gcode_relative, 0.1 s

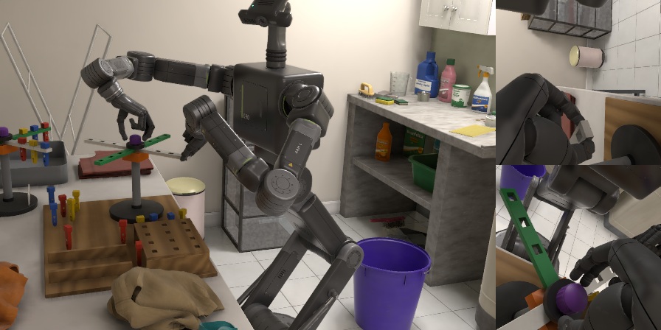R 423 -127 1067, 0 0 -100, -94 34 0, 43, tips 15 18 124, 24 76 126, 6 76 125, -10 40 66, -22 39 59. L 320 23 1033, 32 -48 -82, 83 56 0, 8, tips 15 -31 124, 16 -63 126, 7 -45 62, -10 -43 56, -22 -42 51. Base. Camera 1043 1523 1542, -51 -81 -30, -85 52 4

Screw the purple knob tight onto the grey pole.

T1 G91 G1 X0.3 Y0.2 Z-0.1 A0.0 B0.0 C0.0 S34.9
T1 M100 (thumb) 0.0 1.0 0.0
T1 M100 (index) 0.0 -1.0 0.0
T1 M100 (middle) 0.0 -1.0 0.0
T2 G91 G1 X0.3 Y0.2 Z-0.1 A0.0 B0.0 C0.0 S0.0
